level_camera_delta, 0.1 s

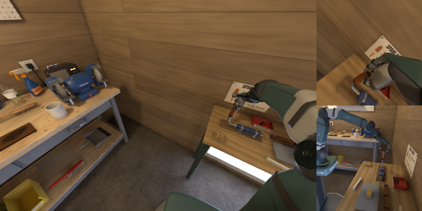R 467 427 462, 1 100 2, 48 -2 88, 12, tips 16 34 123, 26 64 125, 3 58 124. Base. Camera 583, 0 66 75, 100 0 0

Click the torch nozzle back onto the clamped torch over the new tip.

R498501502498500501488t502531486i495481493m501486493 B500500500
